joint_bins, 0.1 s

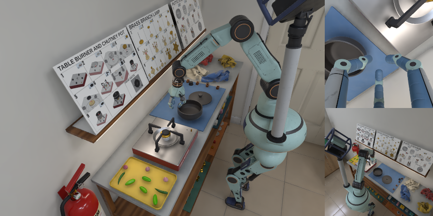R joints -23 24 101 -8 43 13, 477 196 996, 12 0 -99, 96 26 11, 32, tips 0 -24 147, 21 12 146, -20 12 147. Torso joints 292. Base. Camera 28 1108 1791, 40 -67 -62, -88 -46 -7

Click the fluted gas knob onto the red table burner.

138 128 132 130 123 104 63 128 128 128 128 128 128 128 128 128 128 128 128 128
